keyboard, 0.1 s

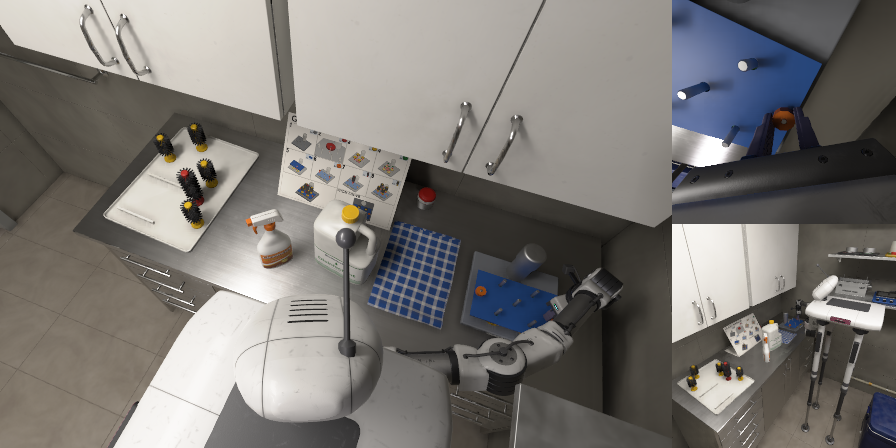R 662 1062 363, -1 100 0, 96 1 26, 28. Base. Camera 1124, 2 85 53, 100 -3 0

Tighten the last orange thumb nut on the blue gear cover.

> x8
